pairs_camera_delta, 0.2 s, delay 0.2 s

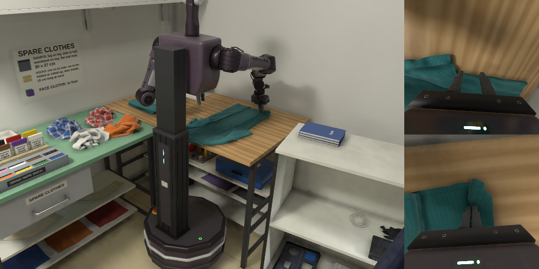R 399 -158 2255, 20 80 56, 76 24 -61, 2. L -7 -216 2164, 11 81 57, 49 -54 68, 38. Base. Camera 1661, 2 -90 -43

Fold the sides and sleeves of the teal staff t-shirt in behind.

R: position x=-23 y=-7 z=+17 rotation rx=+0.1 ry=+0.0 rz=+0.0 grip=-2 | L: position x=+0 y=+0 z=+0 | base forward=+0 left=+0 turn_left=+0.0
